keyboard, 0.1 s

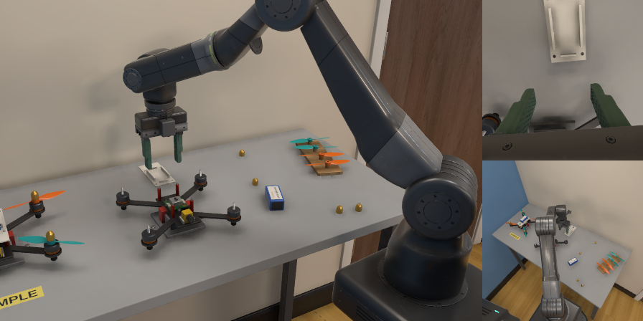R -169 544 1078, 1 100 -1, 86 0 51, 64. Camera 624, 1 45 89, 100 -3 0

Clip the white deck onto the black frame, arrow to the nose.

> a7 f8 w17
